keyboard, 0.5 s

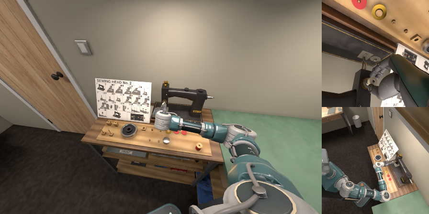R 18 481 509, 16 -4 99, -33 94 9, 16, tips 15 30 124, 23 60 126, 6 61 125, -10 42 56, -22 42 51. Base. Head -21 44. Camera 654, 0 69 72, 100 0 0

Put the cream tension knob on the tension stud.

> f1 w3 i5 j31 x15 thumb -2 1 0
